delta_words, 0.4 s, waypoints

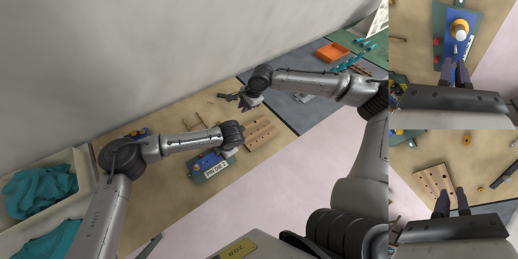R 239 503 382, 0 100 0, -41 0 91, 19. L 116 552 178, -1 100 0, 51 0 -86, 12. Base. Head -24 62. Camera 699, 0 89 46, 100 0 0

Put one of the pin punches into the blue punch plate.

R right 0 tipaway 0 L down 26 tipaway 0 close 12 B500500500
